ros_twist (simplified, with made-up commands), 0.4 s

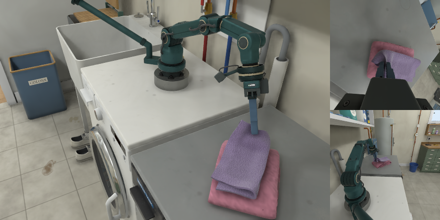R 363 338 111, 34 24 -91, 94 0 35, 7. Camera 990 275 595, -77 -24 -59, -29 96 0

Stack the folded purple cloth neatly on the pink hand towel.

twist: {linear: {x: -0.005, y: -0.001, z: 0.001}, angular: {x: 0.01, y: 0.04, z: 0.00}}
gripper: {position: 0.044}
